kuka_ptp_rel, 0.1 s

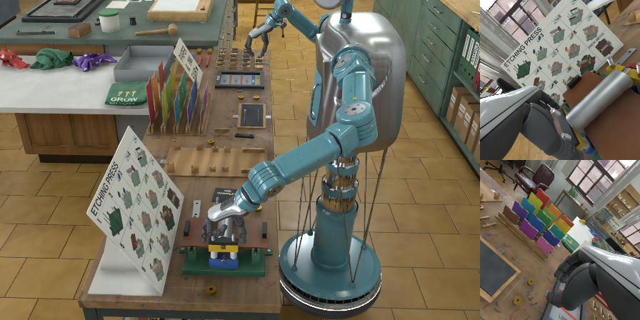R joints -11 54 44 136 65 -95 18, 345 -420 210, 0 0 -100, 100 0 0, 27, tips 14 26 124, 21 68 125, 4 68 125. L joints 49 88 -61 61 121 -43 -41, 420 679 109, 1 1 -100, -100 0 -1, 60, tips 15 4 124, 15 -97 126, 6 -44 74. Torso joints 351. Base. Camera 340 1636 949, 3 -85 -53, -100 -4 0

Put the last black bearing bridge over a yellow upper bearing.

R: PTP_REL {A1 -0.03, A2 -0.05, A3 0.07, A4 0.00, A5 0.02, A6 -0.01, A7 -0.06}
R: GRIP(27.4)
L: PTP_REL {A1 0.76, A2 0.78, A3 0.66, A4 0.87, A5 -1.27, A6 -1.13, A7 1.30}
L: GRIP(59.6)
